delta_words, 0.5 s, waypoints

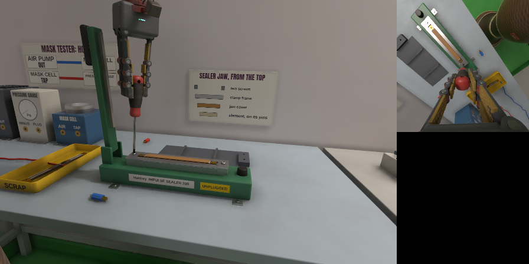R -152 51 533, -7 100 1, -75 -5 -66, 31. Base. Camera 296, 1 29 96, 100 -3 0

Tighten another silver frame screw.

R right 3 down 3 near 3 tipnear 4 cw 71 tipleft 2 close 31
